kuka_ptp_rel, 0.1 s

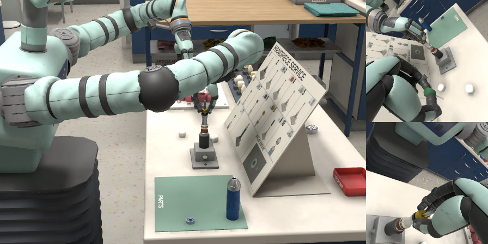R joints 104 44 -74 69 -86 122 45, 497 -83 148, 0 0 -100, -82 58 0, 12, tips 13 28 104, 20 52 105, 5 53 105. L joints 85 71 -46 113 131 -84 18, 455 128 185, 0 0 -100, -34 94 0, 4, tips 15 -27 90, 16 -48 92, 5 -38 54. Torso joints 209. Base. Camera 367 -1280 642, 6 91 -40, 100 -6 0

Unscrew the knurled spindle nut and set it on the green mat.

R: PTP_REL {A1 3.99, A2 -3.07, A3 -6.83, A4 -3.18, A5 -3.48, A6 7.60, A7 -18.62}
R: GRIP(0.0)
R: SET_thumb({thumb_x 0.0, thumb_y 1.2, thumb_z -0.1})
R: SET_index({index_x -0.3, index_y -1.5, index_z -0.4})
R: SET_middle({middle_x 0.0, middle_y -1.7, middle_z -0.3})
L: PTP_REL {A1 0.06, A2 -0.02, A3 -0.02, A4 0.05, A5 -0.03, A6 -0.01, A7 0.10}
L: GRIP(0.0)
